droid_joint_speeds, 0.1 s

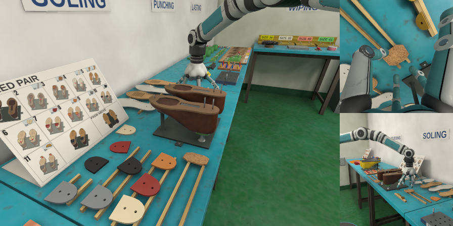R joints 43 70 48 0 62 -129, 586 -496 863, 0 0 -100, 9 100 0, 66, tips 0 -41 147, 113 -37 129, 24 33 146, -24 33 146, -113 -37 129. Torso joints 719. Base. Camera 356 332 1209, 36 -80 -48, -92 -40 -1

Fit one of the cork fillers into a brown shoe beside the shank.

[-0.01, 0.17, -0.09, 0.00, -0.06, 0.03, 0.58, 0.000, 0.000, 0.000, 0.000, 0.000, 0.000, 0.000, 0.000, 0.000, 0.000, 0.000, 0.000, 0.000, 0.000, 0.000, 0.000, 0.000, 0.000, 0.00]
